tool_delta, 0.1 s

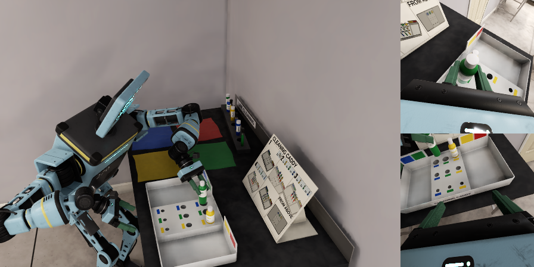R -291 1063 1085, 76 64 13, 17 0 -99, 110. L -9 1065 1253, 52 57 -63, -78 1 -63, 35. Base. Camera 1216, -1 53 85, 100 2 0

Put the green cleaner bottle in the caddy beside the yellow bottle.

R500500500500500500500 L496500521500500500466 B500500500
